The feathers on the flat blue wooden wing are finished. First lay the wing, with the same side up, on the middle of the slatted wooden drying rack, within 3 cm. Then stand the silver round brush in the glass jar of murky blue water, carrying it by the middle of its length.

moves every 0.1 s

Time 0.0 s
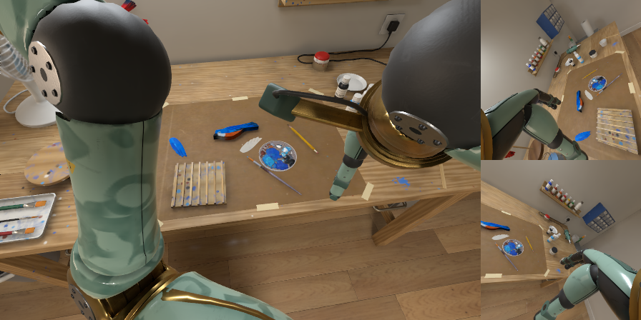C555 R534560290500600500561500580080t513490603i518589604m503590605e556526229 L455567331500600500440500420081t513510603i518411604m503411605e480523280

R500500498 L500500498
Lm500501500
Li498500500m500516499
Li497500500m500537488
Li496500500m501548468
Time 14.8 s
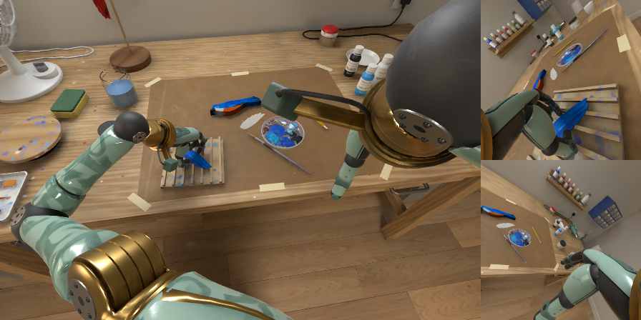C555 R534559290500600500561500580080t513490603i518589604m503590605e557526228 L472621338503600498439500420018t513484591i515445593m505462554e418596286

Lt499499500i500502499
Lt500501500i500499500
Lt500503500i500498500
Lt500504500i500496500
Lt500507500i499488499m500501502
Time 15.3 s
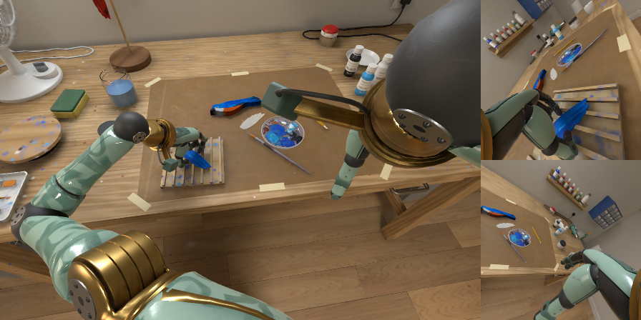C555 R534559290500600500561500580080t513490603i518589604m503590605e557526228 L472621338503600498439500420021t513487591i515443593m505462554e418596286

Lt499507502i498487499m500501504
Lt499503500i498490499m500501506
Lt499499499i499496499m500500505
L500500498m500500504
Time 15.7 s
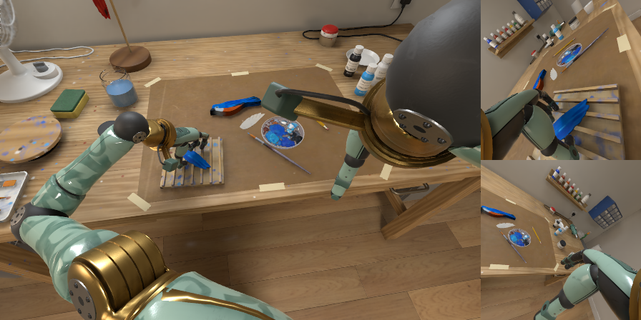C555 R534559290500600500561500580080t513490603i518589604m503590605e556526228 L472621338503600498439500420031t512491592i513431592m505464560e418596286

Lt501499499
Lm500500502
hold
hold
L500493499
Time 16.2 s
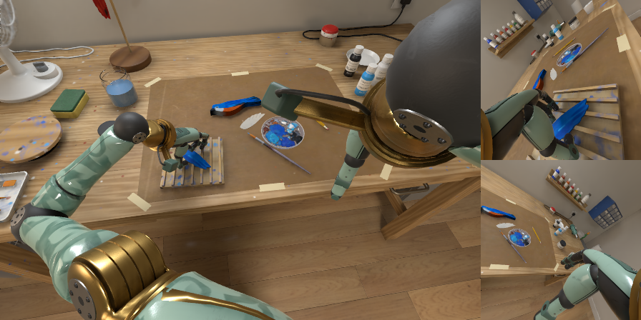C555 R534559290500600500561500580080t513490603i518589604m503590605e557526228 L472620338503600498439500420030t513490591i513431591m505463562e418596286

L502487499
L511486499
L522487500500499501500t500497500i500504500
L535488502t501488500i501512501
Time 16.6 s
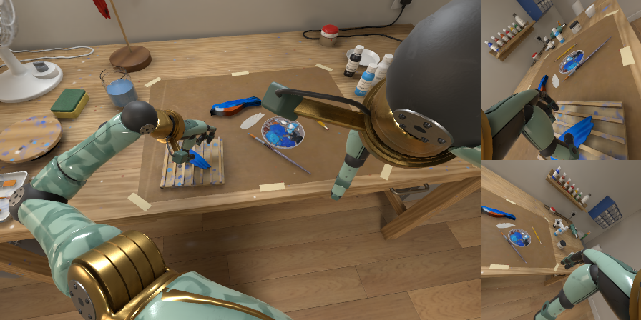C555 R534559290500600500561500580080t513490603i518589604m503590605e557526228 L479615338502600498440499420028t513489591i513433591m505463562e419590291

L545490502501500500500
L549493502501500500500t501489500i501511500
R500500498 L550496501
L550499501501500500500
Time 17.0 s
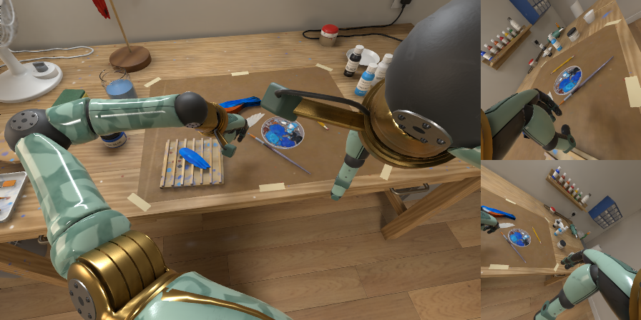C555 R534559290500600500561500580080t513490603i518589604m503590605e556526228 L500612339500600499441499420010t514477591i514445592m505463562e430564305

L550502501t500498500
L549505502501500499500t500505499i501503499m500500499e551481518
L547508502t500502500i500501500m501500500e550492515
L539511500t500501499i500501499m501500500e542499511
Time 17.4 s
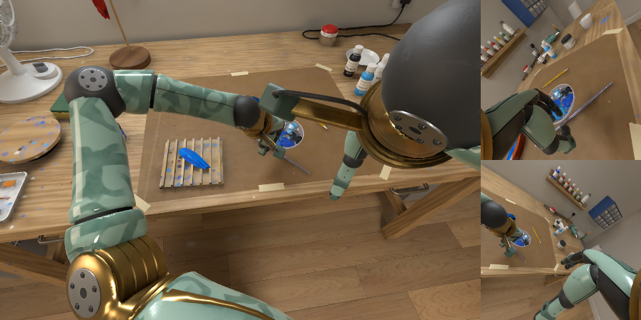C555 R534560290500600500561500580080t513490603i518589604m503590605e556526228 L520615340499600500441499419011t514478591i515447591m505464562e452553312

L528511500t500496499i500503499m500500498
L515506499t500499500i500499500m499500500
Lt500498500i500502500m499500500
Li500498501m500500501
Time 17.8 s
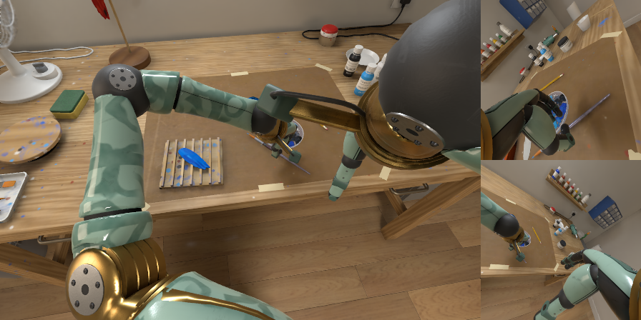C555 R533560290500600500561500580080t513490603i518589604m503590605e555525228 L526618340500600500441500419008t514476590i515448591m505464562e460553314

Lm500500501
L500502499
L501508500
L502513501
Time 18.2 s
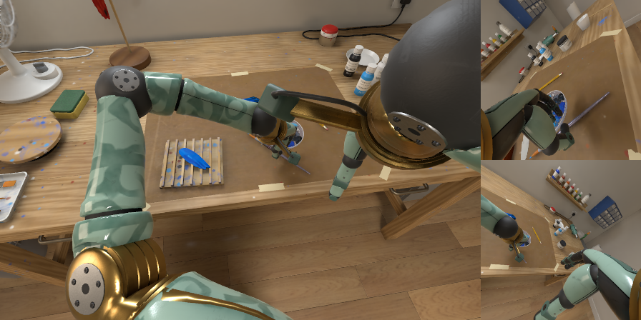C555 R534560290500600500561500580080t513490603i518589604m503590605e556526228 L526620341500600500441500419008t514475590i515446592m505464562e461554314

L501513501
L500511500
L500509499
L500507498
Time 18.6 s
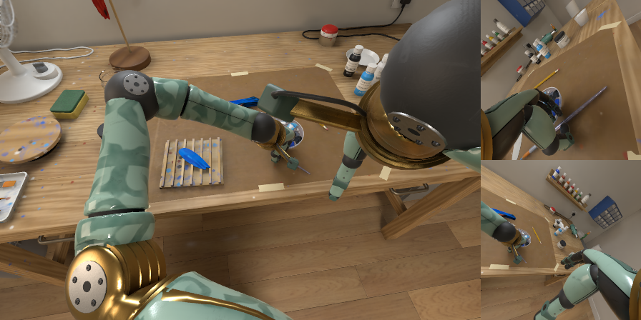C555 R533560290500600500561500580080t513490603i518589604m503590605e556526228 L526625342501600500441500419007t514475590i515447591m505464562e462556315

L500505498
L500506499500500501500
Li499499501
Lt500496500i500504501
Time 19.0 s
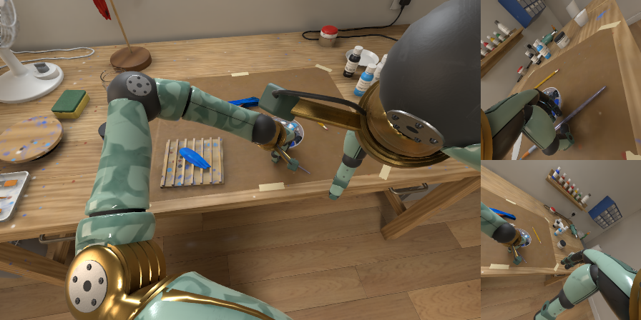C555 R534560290500600500561500580080t513490603i518589604m503590605e556526230 L527625342501600501441501419007t514475590i515447591m505464562e463557317

L499505499
hold
Lt500498500i500504500
Li500504500
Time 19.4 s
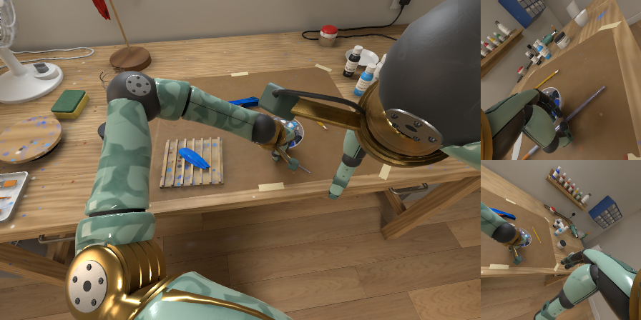C555 R534560290500600500561500580080t513490603i518589604m503590605e556526230 L527625342501600501441502419002t514471590i515449591m505464562e463557316

Lt500498500
Lt500497500i500504500
Lt500497500i500504500
L498506498t500496500i500504500
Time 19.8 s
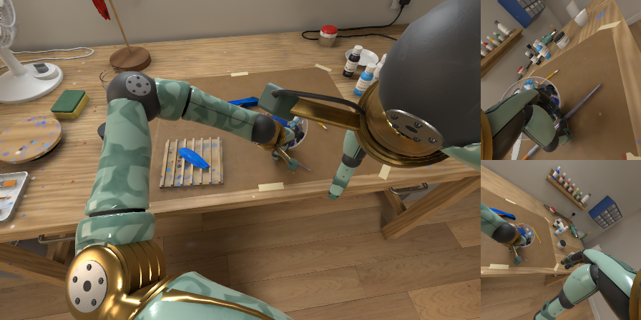C555 R534560290500600500561500580080t513490603i518589604m503590605e555526229 L527625342501600501441501419000t514469590i515453591m505464562e463557316

Li500504501
Lt500500499i500501499
Lt501498498i501502498m500500498
Lm500500497
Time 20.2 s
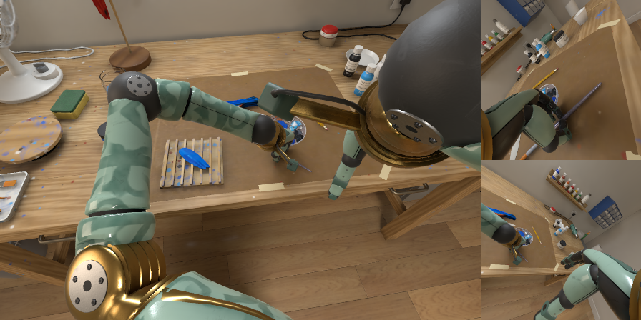C555 R533560290500600500561500580080t513490603i518589604m503590605e555526229 L527626342500600500441500419000t515469589i516453590m505464561e463557316

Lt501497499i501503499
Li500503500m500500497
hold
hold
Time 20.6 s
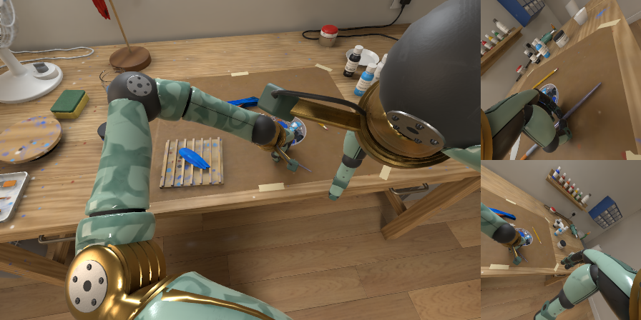C555 R533560290500600500561500580080t513490603i518589604m503590605e556526229 L527626342500600500441500419000t515468590i516453591m505464558e463557316

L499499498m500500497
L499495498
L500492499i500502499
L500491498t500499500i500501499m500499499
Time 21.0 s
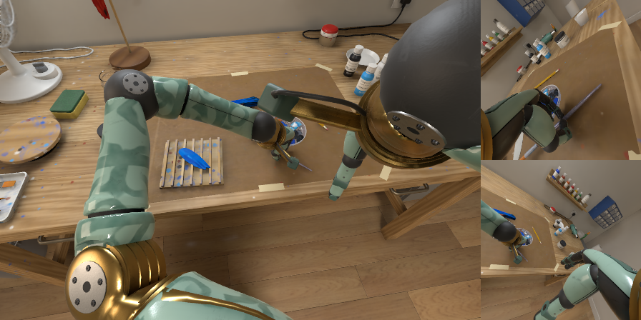C555 R533560290500600500561500580080t513490603i518589604m503590605e556526228 L526624341500600500441500419000t515468590i516453591m505464555e462556315

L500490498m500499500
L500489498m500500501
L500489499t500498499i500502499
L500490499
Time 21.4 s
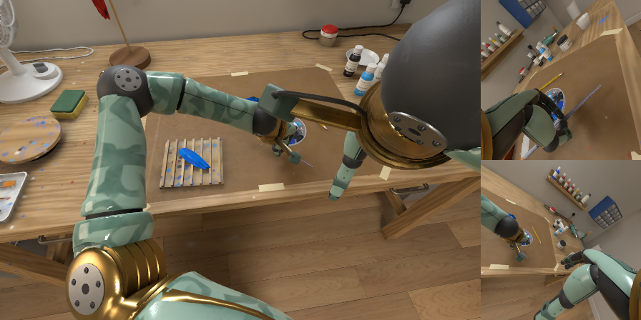C555 R533560290500600500561500580080t513490603i518589604m503590605e556526228 L526619341500600500441500419000t515469590i516453591m505463556e461554314

L500493498m500500501
hold
hold
hold
L494490502501498498500
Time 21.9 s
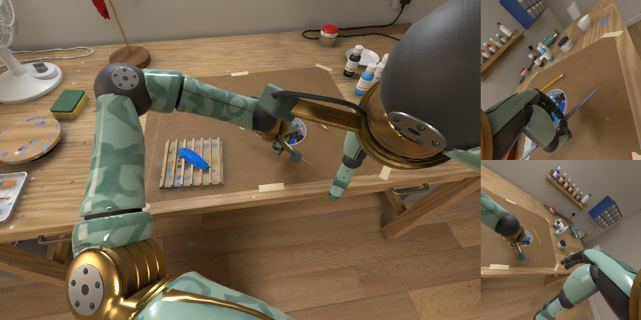C555 R533560290500600500561500580080t513490603i518589604m503590605e556526228 L526618341500600500441500419000t515469590i516453591m505463557e461553314

L487479506501496495500
L480469509502493492500
L475462511503491491500e466501491
L473459512502491490500e466505490
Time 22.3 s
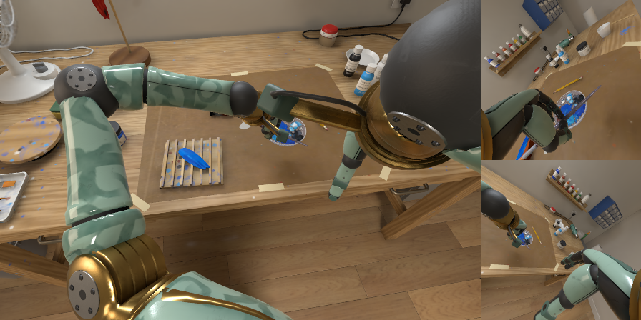C555 R533559290500600500561500580080t513490603i518589604m503590605e556526228 L518605346511599504449509414000t515469590i516453591m505463557e448552311

L473459512502491490500
L471462513503490489500
L469466515503488488500t500497499i501503499
L467473516503487487500i501503498m500499499
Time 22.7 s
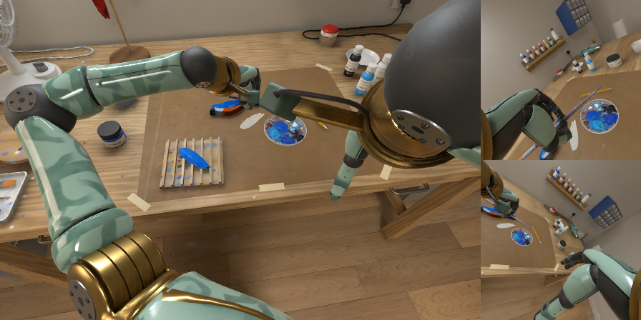C555 R534559290500600500561500580080t513490603i518589604m503590605e556526228 L506588353528596510466519408000t515469590i516453591m505463557e434556306

L466479516504488487500m500499498
L465484517504488487500i500504498
L465488517503487487500
L465489516503487487500m500500499
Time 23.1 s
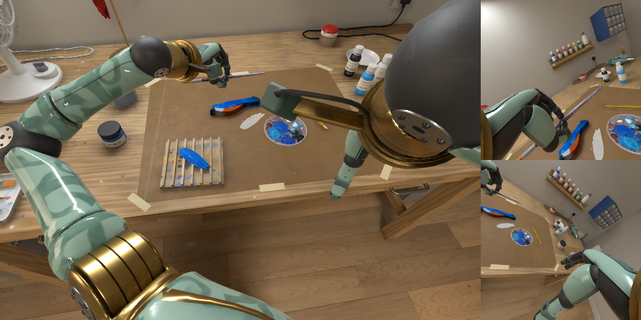C555 R534559290500600500561500580080t513490603i518589604m503590605e556526228 L492580361544587520488528405000t515469590i516453591m505462555e425568301

L465489516504487487500
L465489517504487487500
L465489517503487487500e493515493
L465489516503487487500e494511492
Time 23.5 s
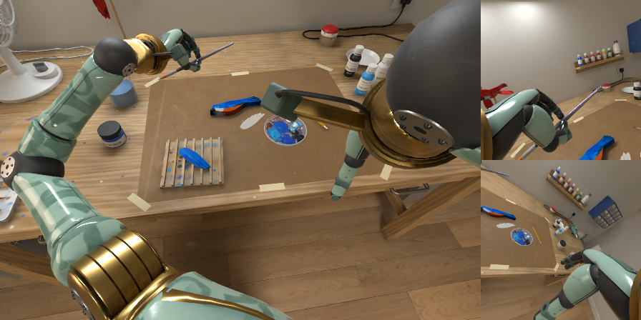C555 R534559290500600500561500580080t513490603i518589604m503590605e557526228 L477575370557575534513532406000t515469590i516454591m505462554e422578298

L466490515504487487500e495508493
L467489516504487487500
L467489516503487487500
L466489516503487487500
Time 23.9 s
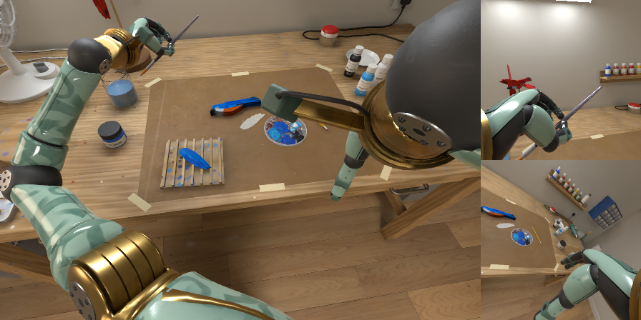C555 R534560290500600500561500580080t513490603i518589604m503590605e557526228 L462570378563561548537531413000t515469590i516454591m505462554e420581295

L467489515504487487500
L467489515504487487500
L467490516504488486500
L466493516504488486500
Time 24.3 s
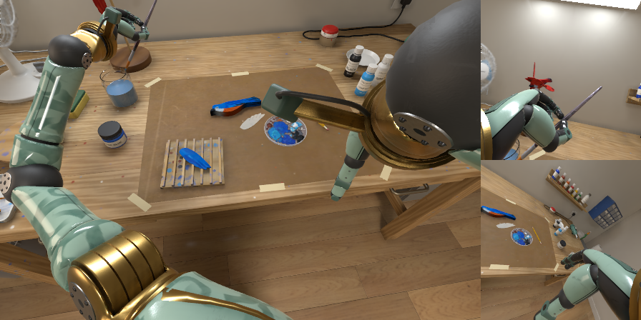C555 R534560290500600500561500580080t513490603i518589604m503590605e557526228 L447565386564545563559525423000t515469590i516454591m505462554e420582295

L465496517503487487500
L464501518503487487500
L462505519504487487500
L461509520504487487500
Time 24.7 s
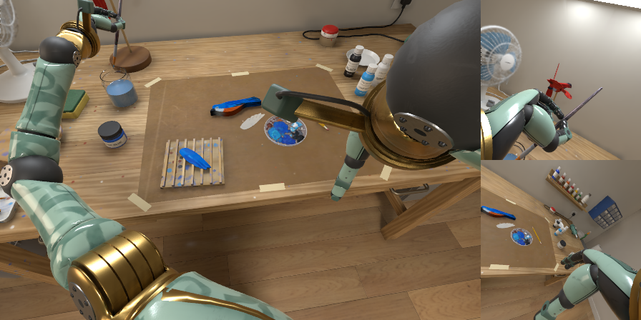C555 R534560290500600500561500580080t513490603i518589604m503590605e557526228 L431565396558529576576514437000t515469590i516454591m505462554e421579297

L461513520503488487500
L467511516502490489500
L475506510502491492500
L486501504502494496500
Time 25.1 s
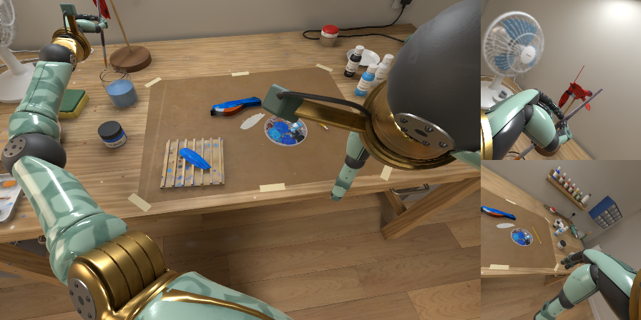C555 R534560289500600500561500580080t513490603i518589604m503590605e557526228 L416569404550517585586502449000t515469590i516454591m505462554e425572301

hold
hold
Lt499498499i500502499m500500501
Lm500501502
